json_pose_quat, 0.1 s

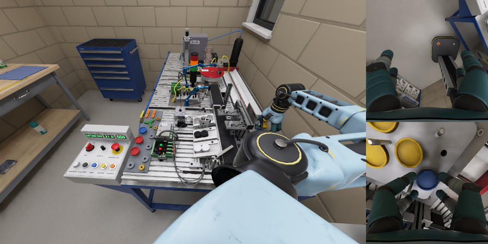R 97 -651 87, 0 0 -100, -95 32 0, 35, tips 19 -25 131, 19 26 131, -19 25 131, -19 -25 131. L 378 300 305, 0 0 -100, 0 -100 0, 112, tips 19 66 131, 19 -66 131, -19 -66 131, -19 66 131. Base. Head -46 46. Camera 107 -59 570, 49 -50 -72, -72 -70 0
{"right": {"position": [0.097, -0.651, 0.087], "rotation": [0.002, 0.583, -0.813, -0.001], "gripper": 0.035, "thumb": [0.019, -0.025, 0.131], "index": [0.019, 0.026, 0.131], "middle": [-0.019, 0.025, 0.131], "ring": [-0.019, -0.025, 0.131]}, "left": {"position": [0.378, 0.300, 0.305], "rotation": [0.001, -1.000, 0.000, 0.001], "gripper": 0.112, "thumb": [0.019, 0.066, 0.131], "index": [0.019, -0.066, 0.131], "middle": [-0.019, -0.066, 0.131], "ring": [-0.019, 0.066, 0.131]}, "base": [0.000, 0.000, 0.000], "head": [-0.799, 0.800]}

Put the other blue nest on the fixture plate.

{"right": {"position": [0.097, -0.651, 0.141], "rotation": [0.002, 0.583, -0.813, -0.002], "gripper": 0.036, "thumb": [0.018, -0.027, 0.131], "index": [0.019, 0.027, 0.131], "middle": [-0.019, 0.026, 0.131], "ring": [-0.019, -0.026, 0.131]}, "left": {"position": [0.378, 0.300, 0.304], "rotation": [0.000, -1.000, 0.000, 0.001]}}
